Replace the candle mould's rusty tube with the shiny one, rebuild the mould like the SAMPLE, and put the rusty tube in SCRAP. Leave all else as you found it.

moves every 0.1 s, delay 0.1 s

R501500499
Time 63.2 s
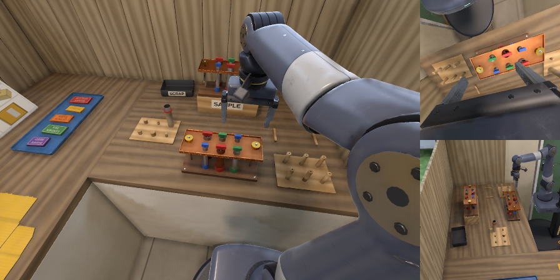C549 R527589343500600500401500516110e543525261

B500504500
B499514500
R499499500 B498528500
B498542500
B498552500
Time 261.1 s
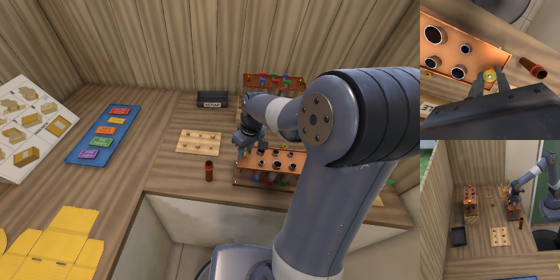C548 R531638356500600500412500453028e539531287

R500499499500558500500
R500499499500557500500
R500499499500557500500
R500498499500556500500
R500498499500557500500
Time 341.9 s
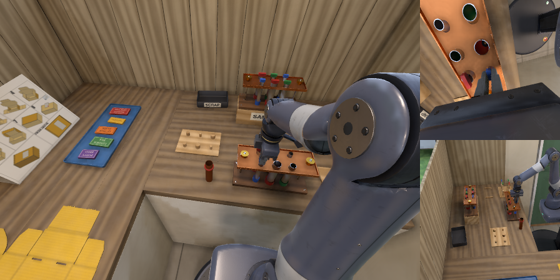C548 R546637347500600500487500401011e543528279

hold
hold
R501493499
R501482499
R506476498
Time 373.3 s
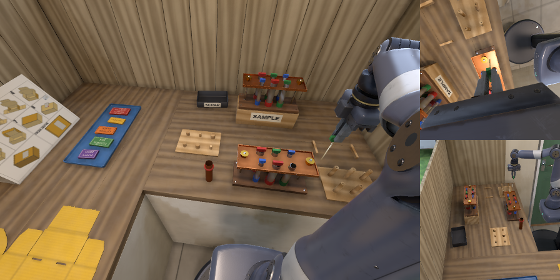C548 R589598341501600500487500401009e551526269

R462518505
R475526503
R488537502
R497545500
R501548499
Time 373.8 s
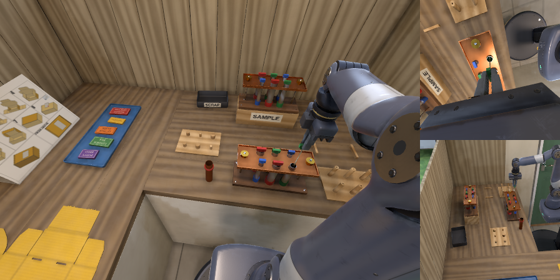C548 R574613343500600500487500401009e547526268

R502547499
R501539499
R501529499
R501520499
R500514500
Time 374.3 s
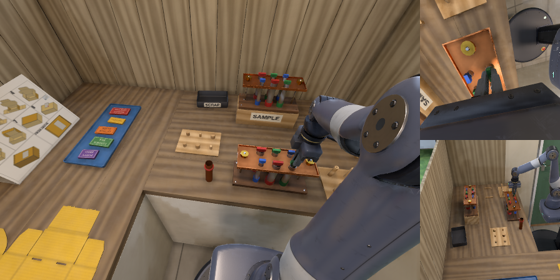C548 R574634343500600500487500401009e550528277

R500507500
hold
hold
R500503499500500500533
hold
hold
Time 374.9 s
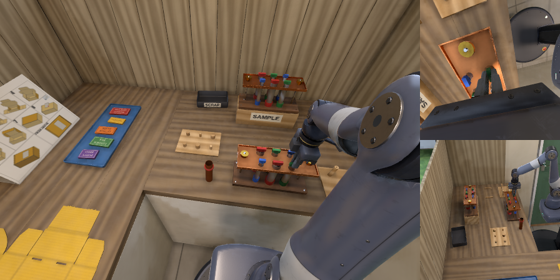C548 R574636343500600500487500401009e551528279

hold
hold
hold
R500493500
R500481500
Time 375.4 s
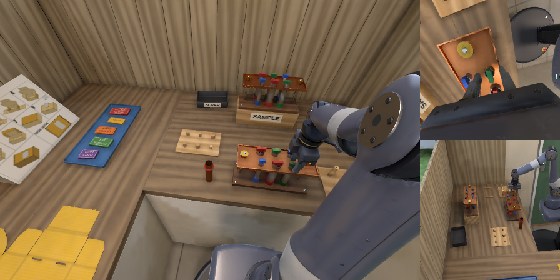C548 R574637343500600500487500401042e551528279

R497472500
R490469499
R480473499500498498500
R471484499499496494500
R466494500499494489500
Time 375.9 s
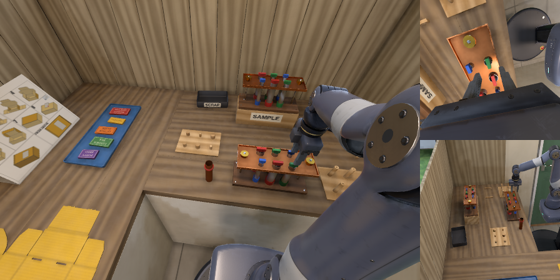C548 R569624343501600500488500401042e547526271

R467498500499492484500
R469499500499491482500
R470499500500490481500
R470499501501490481500
R470498501501490482500
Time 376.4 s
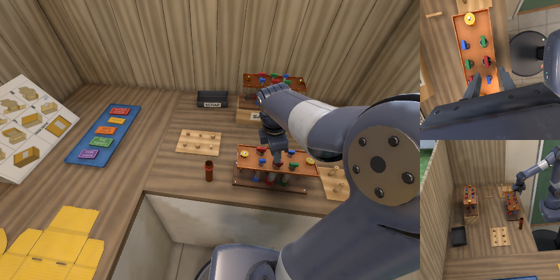C548 R552622343530595501504500400042e541525269

R469498501502490482500
R468498501503490481500
R469498502504490481500
R468498502504490481500
R468497502505490482500
